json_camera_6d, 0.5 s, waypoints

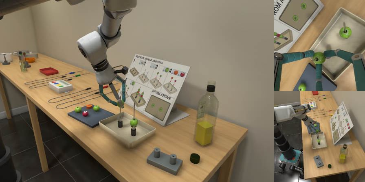R -72 54 827, 28 71 65, -58 67 -47, 26, tips 0 -20 198, 16 9 198, -17 9 199. Camera 474, 0 -93 -36
{"arm": {"position": [-0.072, 0.054, 0.827], "rotation": [0.767, 0.238, -0.596, -0.575, 0.666, -0.474], "gripper": 0.026, "thumb": [0.000, -0.020, 0.198], "index": [0.016, 0.009, 0.198], "middle": [-0.017, 0.009, 0.199]}}

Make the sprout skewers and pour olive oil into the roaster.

{"arm": {"position": [-0.074, 0.104, 0.846], "rotation": [0.767, 0.238, -0.596, -0.575, 0.667, -0.474], "gripper": 0.011, "thumb": [0.000, -0.018, 0.198], "index": [0.012, 0.007, 0.198], "middle": [-0.013, 0.007, 0.198]}}
